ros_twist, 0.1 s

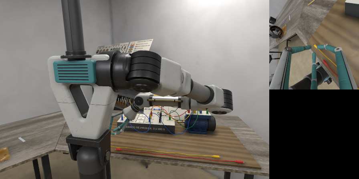R 367 68 1016, -3 69 -72, 13 -71 -69, 24, tips 0 -18 199, 16 9 199, -16 9 199. Base. Camera -462 -307 1461, 94 26 -21, 26 -97 -3

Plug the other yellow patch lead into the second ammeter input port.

twist: {linear: {x: -0.029, y: 0.006, z: -0.127}, angular: {x: 0.18, y: 0.11, z: -0.07}}
gripper: {position: 0.024}
thumb: {thumb_x: 0.000, thumb_y: 0.000, thumb_z: 0.000}
index: {index_x: 0.000, index_y: 0.000, index_z: 0.000}
middle: {middle_x: 0.000, middle_y: 0.000, middle_z: 0.000}
cmd_vel: {linear: {x: 0.000, y: 0.000}, angular: {z: 0.00}}
